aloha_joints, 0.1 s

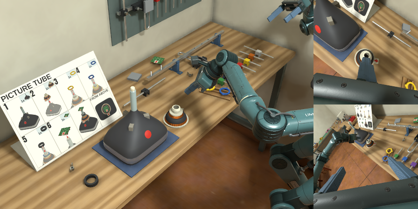R joints 31 68 32 140 -69 88 45, 307 -236 1111, 63 60 -50, 45 -80 -39, 110. L joints 87 27 -78 91 -126 81 59, 617 92 931, 62 -4 -78, -6 -100 0, 0. Torso joints 274. Base. Camera 470 1193 1759, 19 -75 -63, -97 -23 -1
[1.515, 0.474, -1.355, 1.581, -2.198, 1.406, 1.032, 0.00, 0.548, 1.179, 0.555, 2.448, -1.201, 1.528, 0.792, 1.00, 0.274, 0.000, 0.000, 0.000]

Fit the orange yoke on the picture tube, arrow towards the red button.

[1.514, 0.456, -1.361, 1.566, -2.212, 1.421, 1.065, 0.01, 0.547, 1.178, 0.556, 2.448, -1.202, 1.529, 0.791, 1.00, 0.274, 0.000, 0.000, 0.000]
